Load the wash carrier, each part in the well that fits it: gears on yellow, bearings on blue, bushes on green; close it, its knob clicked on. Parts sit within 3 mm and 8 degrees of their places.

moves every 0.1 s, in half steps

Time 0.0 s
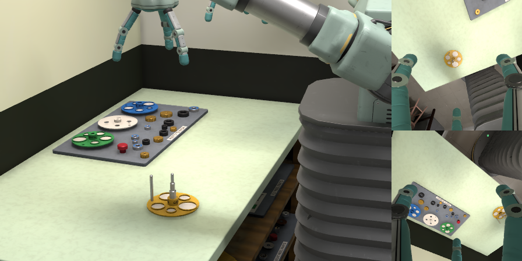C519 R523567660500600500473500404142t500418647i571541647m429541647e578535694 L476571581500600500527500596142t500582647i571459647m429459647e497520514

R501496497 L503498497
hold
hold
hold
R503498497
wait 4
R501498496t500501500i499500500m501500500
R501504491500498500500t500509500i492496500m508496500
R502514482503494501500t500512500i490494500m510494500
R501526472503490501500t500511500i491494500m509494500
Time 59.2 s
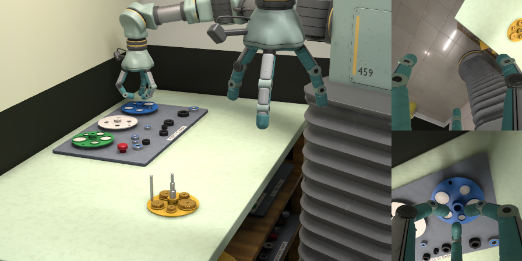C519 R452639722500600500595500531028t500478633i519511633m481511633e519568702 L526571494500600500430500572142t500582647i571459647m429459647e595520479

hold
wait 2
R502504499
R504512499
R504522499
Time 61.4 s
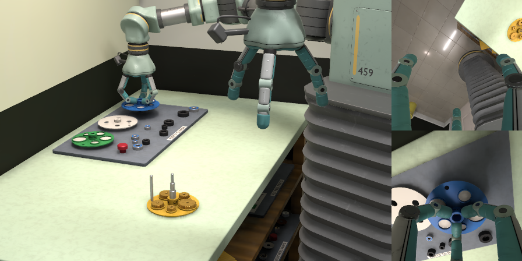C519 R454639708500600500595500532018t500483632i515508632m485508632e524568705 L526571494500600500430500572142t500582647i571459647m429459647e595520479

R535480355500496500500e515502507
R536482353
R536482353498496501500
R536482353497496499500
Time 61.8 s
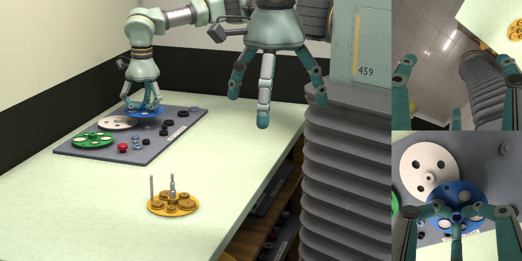C519 R459637686500600501594500533018t500483632i515508632m485508632e526568706 L526571494500600500430500572142t500582647i571459647m429459647e595520479

R536482353e471500485
R534482354500496500500e460502478
R537484355500496500500e449502470
R535482355500496500500e440498462
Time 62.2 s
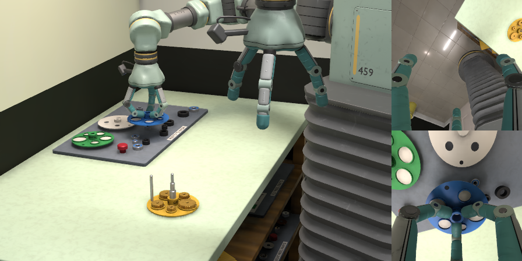C519 R463635666500600500594500535018t500483632i515508632m485508632e521568703 L526572494500600500430500572142t500582647i571459647m429459647e595520479

R537484355499496498500
R535482355497496499500
R536482353498496501500
R536482353498496501500
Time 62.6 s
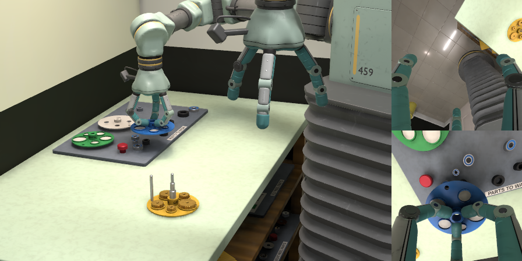C519 R467633643500600500593500537018t500483632i515508632m485508632e510566696 L526571494500600500430500572142t500582647i571459647m429459647e595520479

R536482353500496500500
R537484355500496500500
R535484355500496500500
R537484355
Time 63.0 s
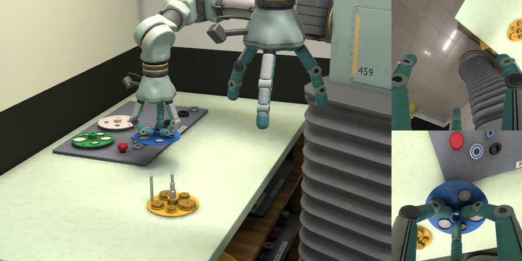C519 R472631617499600501592500540018t500483632i515508632m485508632e496562683 L526571494500600500430500572142t500582647i571459647m429459647e595520479

R537484355497496499500
R537484355e426470367
R537484355497496499500
R535482355500496500500
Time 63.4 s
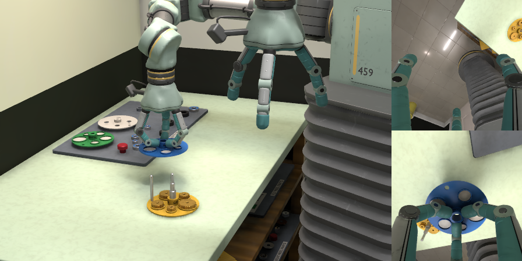C519 R477629597500600500591500541018t500483632i515508632m485508632e483558663 L526571494500600500430500572142t500582647i571459647m429459647e595520479

R534482358
R531488369
R529494387498498501500
R522504420498498501500
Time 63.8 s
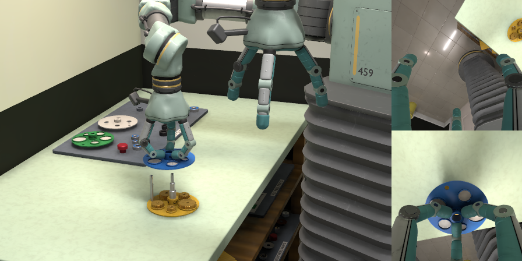C519 R481627575500600501591500542018t500483632i515508632m485508632e476555642 L526571493500600500430500572142t500582647i571459647m429459647e595520479

R515510448
R510510475
hold
R503500497
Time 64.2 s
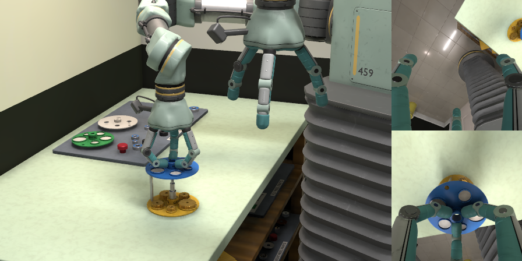C519 R483629567500600500590500543018t500483632i515508632m485508632e475556635 L526571494500600500430500572142t500582647i571459647m429459647e595520479

hold
hold
R502504499500502500500
R504512499500504500500
R504522499498506501500
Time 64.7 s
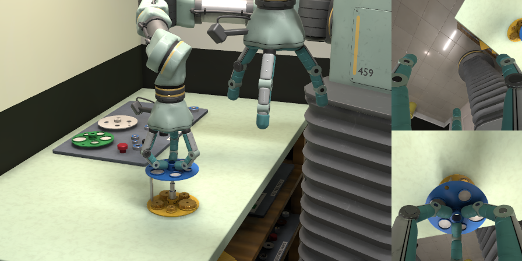C519 R483629566500600500590500543018t500483632i515508632m485508632e475557635 L526571494500600500430500572142t500582647i571459647m429459647e595520479

R504526499499506503500t500505497i491495494m508494495
R502530499
R503534501
R503538501
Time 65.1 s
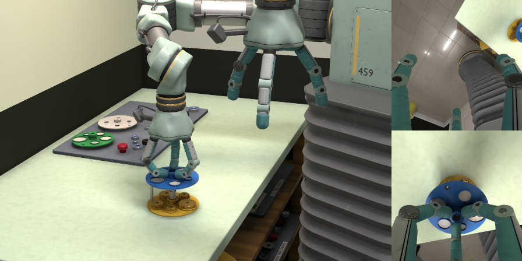C519 R483635566499600500592501540018t500483632i515508632m485508632e475559634 L526571494500600500430500572142t500582647i571459647m429459647e595520479

R502542499
R504542501
R504538501
R503528501
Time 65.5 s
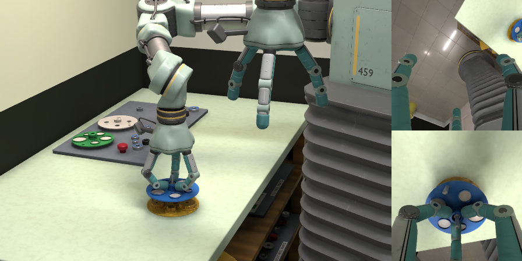C519 R483642566499600500592501540019t500483632i515508631m485508632e475563634 L526571494500600500430500572142t500582647i571459647m429459647e595520479

R502520499t500504498i493497496m507496496
R502512499t500502499i498499499m502499499
R502508499t500499500i501500500m499500500
Rt500498500i502501500m498501500
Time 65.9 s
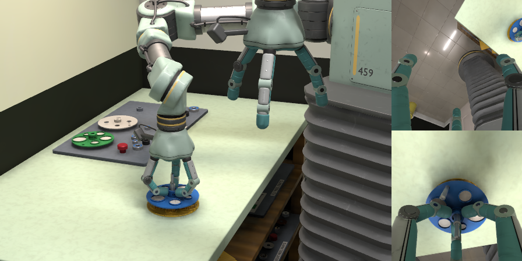C519 R483645566499600499592501540020t500482632i516509632m484508632e475565633 L526571494500600500430500572142t500582647i571459647m429459647e595520479

R502498499t500496500i502501500m497501500
R503486501i502501500
R504470501501500497500e499480496
R503444501
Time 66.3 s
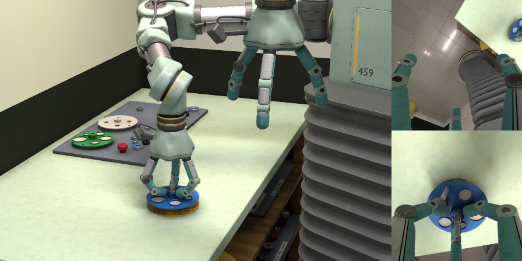C519 R483644566499600499592501540026t500478632i518510632m481509632e475564633 L526571494500600500430500572142t500582647i571459647m429459647e595520479

R502424506m499501500
R494424525500496500500i500501500m499502500
R485438552500492500500t500498500i502502500m498503500
R474466586500478500500
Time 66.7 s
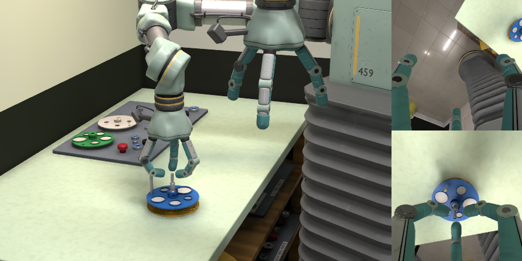C519 R482633569500600500591500541028t500478632i519511632m480511633e475558638 L526571493500600500430500572142t500582647i571459647m429459647e595520479

R464490613500466500500
R459508628500456500500
R459518632500452500500
R457520628501448502500
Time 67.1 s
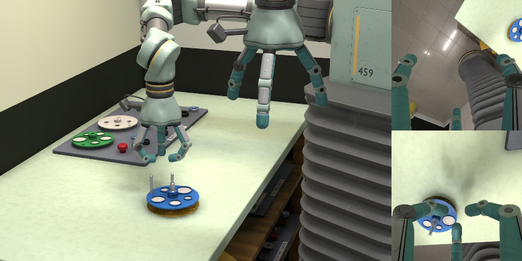C519 R476633587500600499581500559032t500476632i521512632m479512633e480558656 L526571494500600500430500572142t500582647i571459647m429459647e595520479

R458520626503448501500
R460518623503446501500
R460518625502448499500
R460518625500448500500
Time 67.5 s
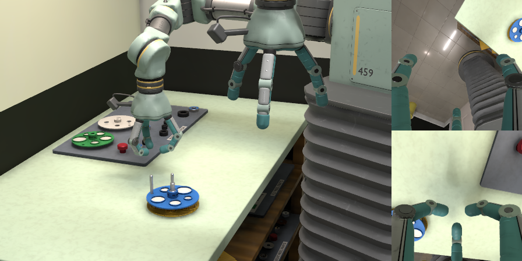C519 R469637607500600500561500579032t500476632i521512632m479512633e489561673 L526571494500600500430500572142t500582647i571459647m429459647e595520479

R461520627500448500500
R459520628501446502500
R459520628501448502500
R461518621501452502500
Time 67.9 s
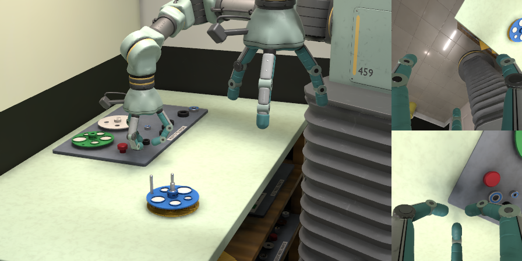C519 R463640627500600500537500593032t500476632i521512632m479512633e498564685 L526571494500600500430500572142t500582647i571459647m429459647e595520479

R465516608500460500500
R475512584500470500500e531512527
R483506557500480500500
R491502533501488502500
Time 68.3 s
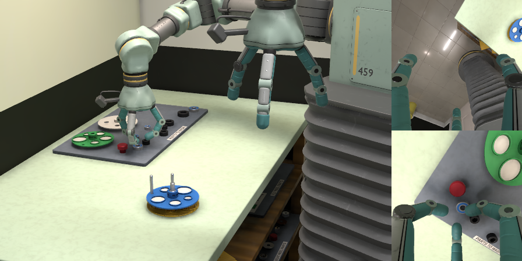C519 R458643641500600499521501598032t500476632i521512632m479512633e505566692 L526571494500600500430500572142t500582647i571459647m429459647e595520479

hold
hold
hold
hold
R504506499
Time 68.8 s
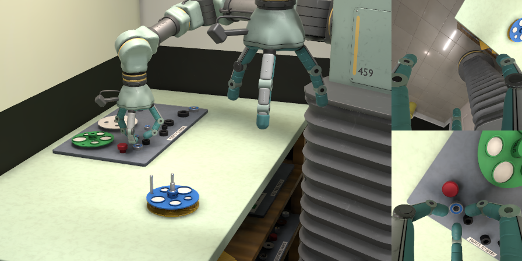C519 R457643644500600500517500599032t500476632i521512632m479512633e506566692 L526571494500600500430500572142t500582647i571459647m429459647e595520479

R502514499
R502522499
R502526499
R502526499
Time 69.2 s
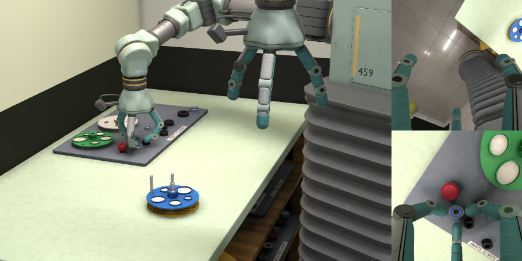C519 R457646643500600500517500599032t500476632i521512632m479512633e505566692 L526571494500600500430500572142t500582647i571459647m429459647e595520479

R502522499t500505500i497498500m504498500
R502514499500500500500t500506500i496498500m504497500
R504508501m504497500
Rt500499500i496498500m502499500
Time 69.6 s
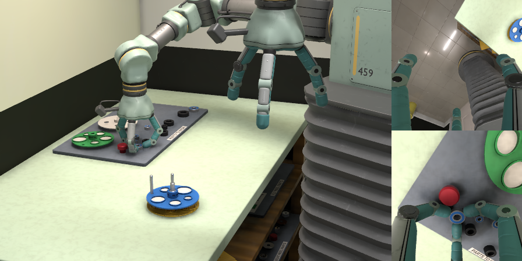C519 R457650643500600500517500599025t500481632i518510632m482511633e504566691 L526571494500600500430500572142t500582647i571459647m429459647e595520479

Rt500499500i498499499m502499499
R503502501t500502498i496498497m505497497
R502500499
R502490499
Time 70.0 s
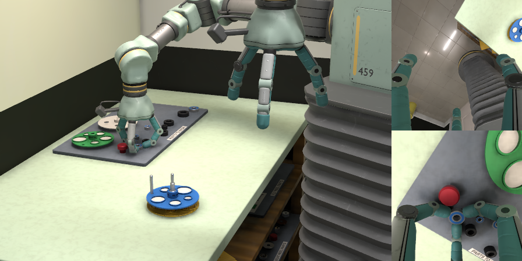C519 R457650643500600500517500599023t500480631i517510631m483510632e504566691 L526571494500600500430500572142t500582647i571459647m429459647e595520479

R504476494
R511458471500504500500
R517446443500510500500m504498498
R524448408500520500500
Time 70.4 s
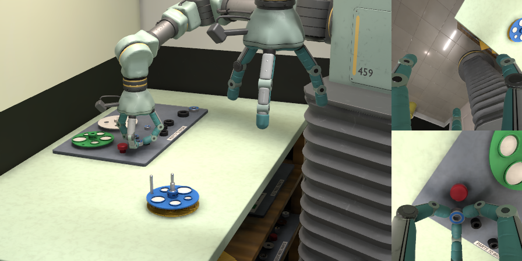C519 R458645638500600500520500598024t500480631i517510631m483510632e503565690 L526571494500600500430500572142t500582647i571459647m429459647e595520479

R530456385500530500500
R533464369500538500500
R537470361500542500500
R538472359500546500500e428472403 Le494502502
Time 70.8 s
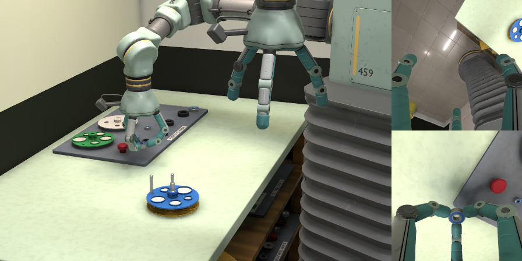C519 R462639618500600500538500592024t500480631i517510631m483510632e495563681 L526571494500600500430500572142t500582647i571459647m429459647e595520479

R538474359500548500500
R539472360500548500500
R537472361500548500500
R538472359500548500500
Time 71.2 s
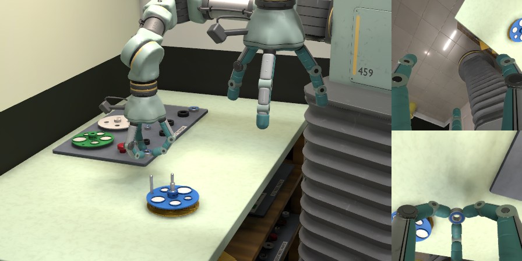C519 R467636599500600500558500581024t500480631i517510631m483510632e484559665 L526571494500600500430500572142t500582647i571459647m429459647e595520479

R538474359500548500500
R538474359498546501500
R537476363498544501500
R535486374498538501500e476496377
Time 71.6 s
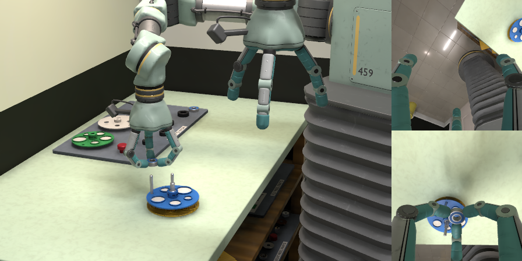C519 R472632574500600500578500562024t500480631i517510631m483510632e477557645 L526571494500600500430500572142t500582647i571459647m429459647e595520479

R531498393498532501500e484502391
R521524424e490514414
R514546457500512500500
R508552482
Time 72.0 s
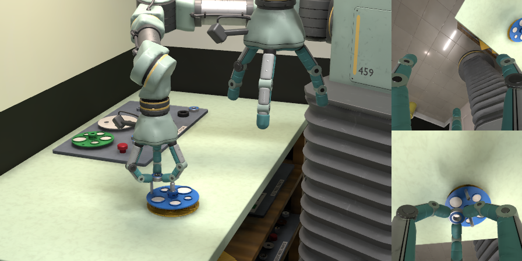C519 R475636562500600500585500553024t500480631i517510631m483510632e475558631 L526571494500600500430500572142t500582647i571459647m429459647e595520479

R504544494i497498499
hold
R502510499
hold
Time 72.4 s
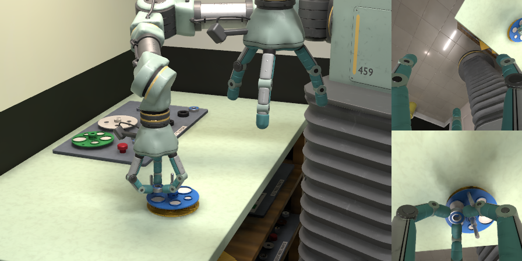C519 R475641562500600500585500553024t500480631i518509632m483510632e474561629 L526571494500600500430500572142t500582647i571459647m429459647e595520479

hold
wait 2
R503504501
R503510501
R503516501i496498498m503497498
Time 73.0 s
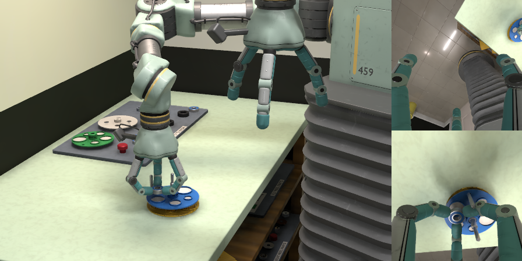C519 R475642562500600500585500553024t500480631i518509632m483510632e474562629 L526571494500600500430500572142t500582647i571459647m429459647e595520479

R503516501
R503514501
R503512501t500502499i497498498m503498499
R503508501t500501500i499499500m501500500
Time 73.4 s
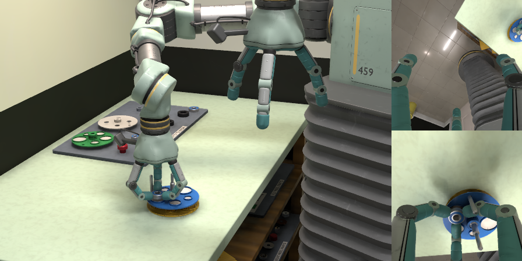C519 R475645562500600500585500553024t500480632i517509632m482509632e474563629 L526571494500600500430500572142t500582647i571459647m429459647e595520479

R503504501t500499500i501500500m500501500
Rt500498500i502501500m498501500
Rt500497500i503502500m497501500
hold
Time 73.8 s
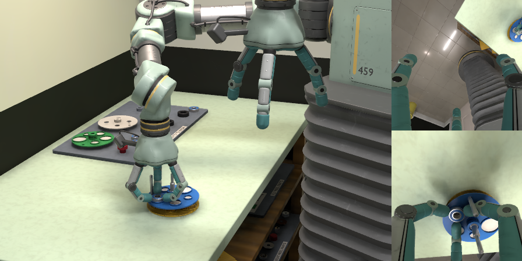C519 R475646562500600500585500553028t500478632i519510632m481510632e474564629 L526571494500600500430500572142t500582647i571459647m429459647e595520479

Rt500498500m498501500
R502486499i501501500m499501500
R502470499
R503444501t500499501m500501500
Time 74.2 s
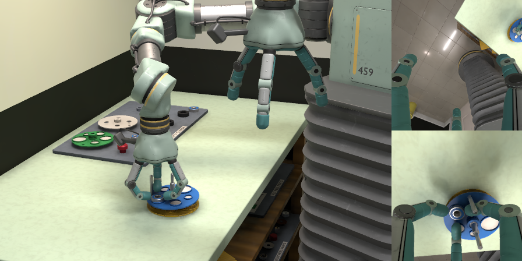C519 R475643562500600500585500553032t500476632i521511632m479511632e474563629 L526571494500600500430500572142t500582647i571459647m429459647e595520479

R504424505i500501500
R506420528500502500500
R510434556500504500500t500497500i502502500m498502500
R513458593500512500500
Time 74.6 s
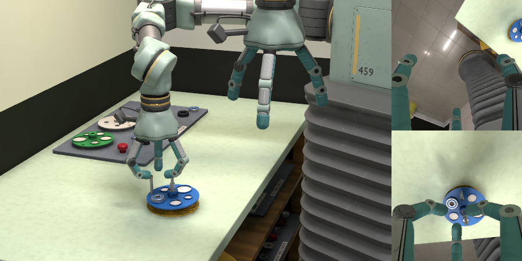C519 R476633567500600500586500552035t500474633i522513632m478513632e475558634 L526571493500600500430500572142t500582647i571459647m429459647e595520479

R515480622500518500500t500498500m498501500
R517496641500522500500
R517506647500524500500
R518510649500526500500
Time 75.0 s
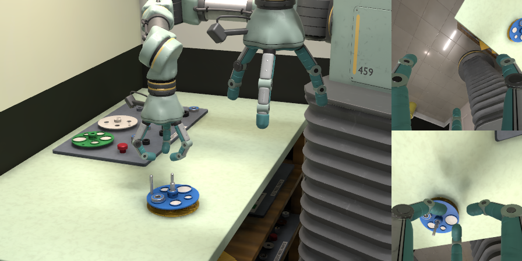C519 R478632588500600499591500541038t500473633i523513632m477513633e480558654 L526571494500600500430500572142t500582647i571459647m429459647e595520479

R518510649502528499500
R519510651502528499500
R519510651502528499500
R519510651500530500500
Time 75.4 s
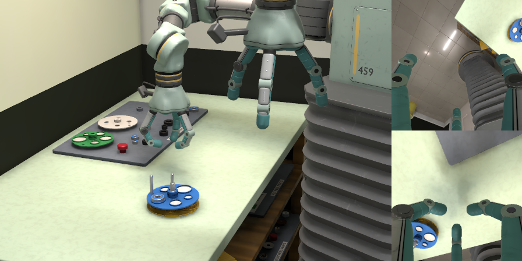C519 R480634611500600500596500527038t500473633i523513632m477513633e491562677 L526571494500600500430500572142t500582647i571459647m429459647e595520479

R519510651500530500500e613532625
R518510649500530500500
R518510649502530499500
R518510649502530499500
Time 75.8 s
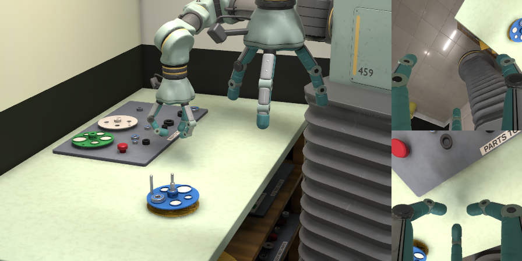C519 R483636635500600499599500511038t500473633i523513632m477513633e510566696 L526571494500600500430500572142t500582647i571459647m429459647e595520479

R519510651502530499500e629518581
R519510651501532502500e629514568
R519510651501532502500e625508557
R517510651501530502500e619506546
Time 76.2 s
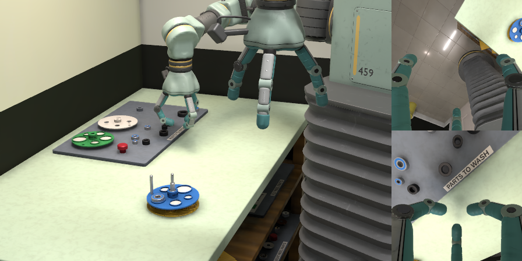C519 R486638658500600499600500494038t500473633i523513632m477513633e532569708 L526571494500600500430500572142t500582647i571459647m429459647e595520479

R517508651502530499500
R517508651502530499500
R519508651502530499500
R519510651501528502500e580498516
